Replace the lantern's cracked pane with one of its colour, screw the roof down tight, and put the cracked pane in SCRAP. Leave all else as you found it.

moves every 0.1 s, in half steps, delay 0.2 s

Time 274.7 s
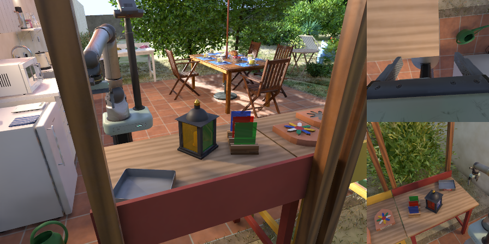C525 R397600505500600500405500470110e394519593

hold
R500494500
R500480500e500482500
R500464500e500464500
R500454500e500456500
R500452500e499458502
R500454500e499460502
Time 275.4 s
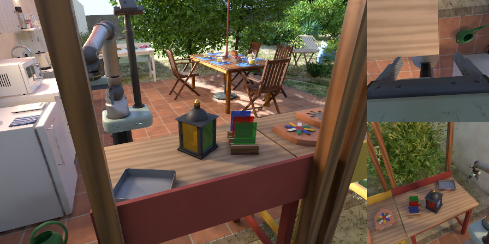C525 R397594505500600500405500470110e394515593

R500466500e501462498
R500482500e502466496
hold
hold
hold
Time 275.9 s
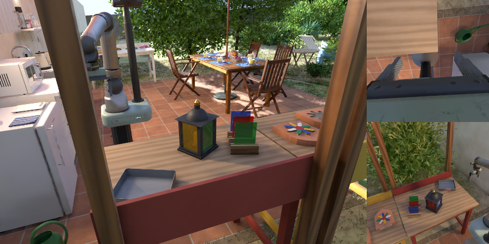C525 R397584505500600500405500470110e394505593

hold
R504498500
R522500505
R547502508500496500500
R571502511500490500500
R588502516500484500492
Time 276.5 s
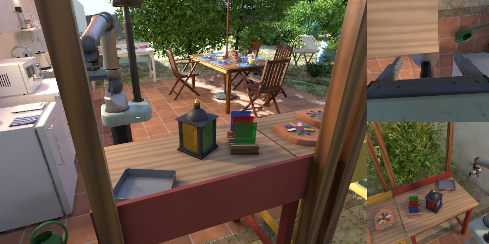C525 R399585505500600500405500470110e394504593

R598502518500476500500
R605502519500470500488
R607502518500466500500
R607502518500466500487
R605504517501466498500
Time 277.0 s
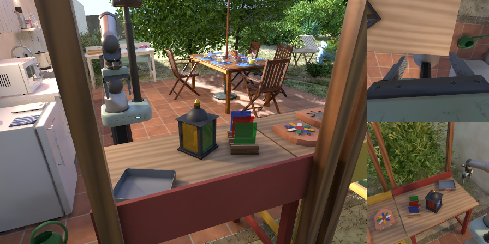C525 R424585510500600500412500452090e399505594

R605504517501464498488
R607502518499464497500
R607502518498466499497e551516492
R605502517500466500500
R607504518500464500500
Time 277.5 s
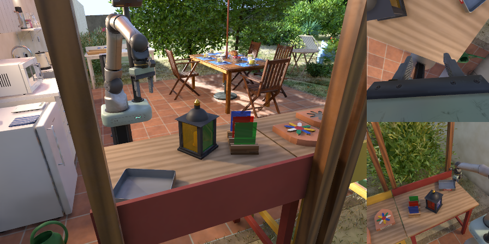C525 R454586515500600500433500426065e409507591

R605504517500466500500
R605502517501468498500
R600502515501474498500
R589502514498484499500
R574502513498490499500
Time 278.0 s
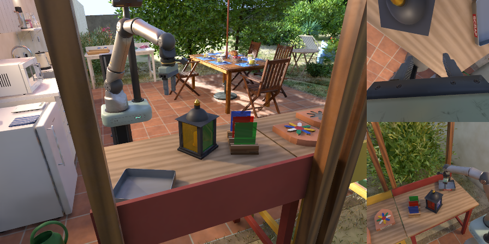C525 R484587519500600500461500408062e424514586

R553502511
R525500504
R506500501
hold
hold
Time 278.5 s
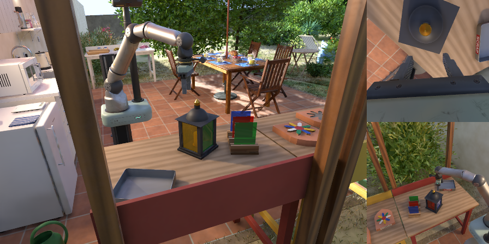C525 R501587522500600500469500405062e434521583

R516514495500500500497
R531530491500500500487
R544546489
R547550488
R539546489e538536488
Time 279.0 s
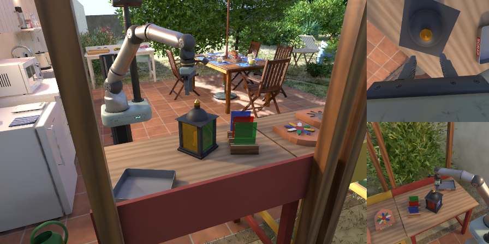C525 R504591521500600500469500405049e437523582

R525538490
R511528496
R503520499
hold
hold
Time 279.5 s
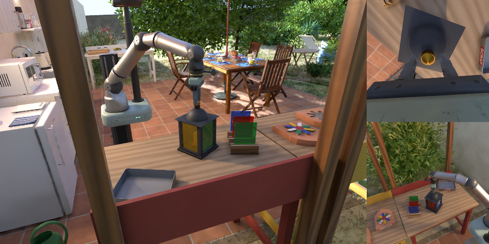C525 R513602519500600500469500405049e446531578

R500500500
R500500500500500500460
R500500500500500500460
R500500500500500500465
hold
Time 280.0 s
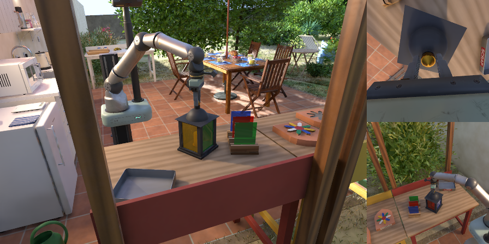C525 R513603519500600500469500405027e446531578

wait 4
R500500500500458500500
R500500500500416500500
R500500500500402500500
R500500500500400500500
R500500500500400500500
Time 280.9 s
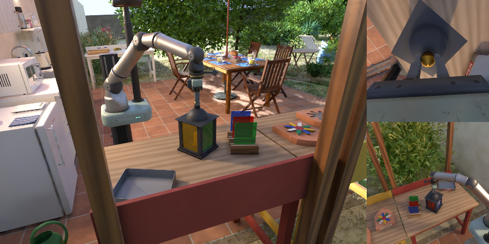C525 R513603519500600500510500400027e444531577

R500500500500402500500e493502487
R500500500500402500500
R500500500500402500500
R501500498500400500500
R501500498500400500500
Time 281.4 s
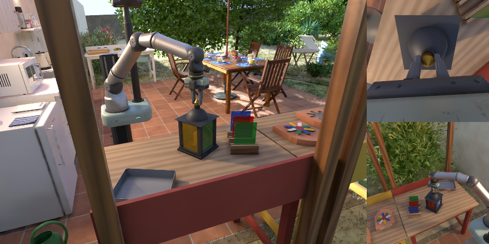C525 R513603519500600500587500451027e441531572

R501500498500400500500
R501500498500402500500
R501500498500402500500
R501500498498408499500e496500491
R503500499498442499500
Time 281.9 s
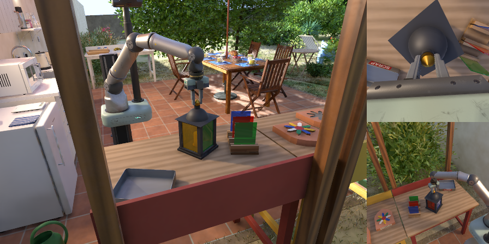C525 R513603519500600501591500542027e438531567

hold
hold
hold
R503500499498500499513
hold
